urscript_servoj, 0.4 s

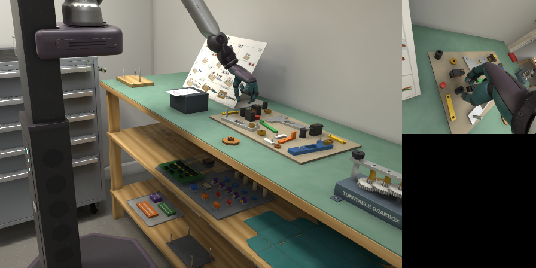R joints -14 69 -32 93 20 -1 37, 595 -156 925, 0 0 -100, 65 -76 0, 27, tips 15 26 124, 24 68 125, 6 68 125, -10 40 66, -21 39 59. Torso joints 878. Base. Camera -315 -1199 1301, 53 77 -36, 83 -55 4
servoj([-0.2440, 1.2113, -0.5601, 1.6220, 0.3540, -0.0259, 0.6395])
rq_move(185)
set_thumb([0.015, 0.026, 0.124])
set_index([0.024, 0.068, 0.125])
set_middle([0.006, 0.068, 0.125])
set_ring([-0.010, 0.040, 0.066])
set_little([-0.021, 0.039, 0.059])
set_torso([0.878])
set_base([0.000, 0.000, 0.0000])

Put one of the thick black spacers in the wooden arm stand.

servoj([-0.2369, 1.2803, -0.5479, 1.5845, 0.3712, -0.0521, 0.6532])
rq_move(184)
set_index([0.023, 0.068, 0.125])
set_ring([-0.010, 0.041, 0.066])
set_base([0.000, 0.000, -0.0001])
